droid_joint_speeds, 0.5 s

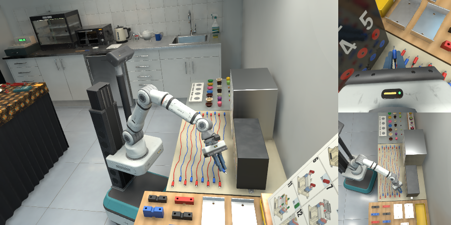R joints 11 26 84 -31 36 46, 737 -195 78, 52 -40 -75, -60 -80 1, 11. Torso joints 226. Base. Camera 998 -1059 909, -45 75 -49, 88 46 -11

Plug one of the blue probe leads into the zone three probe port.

[0.10, -0.23, 0.13, 0.94, -0.11, -1.43, 1.00, 0.000, 0.000, 0.000, 0.000]
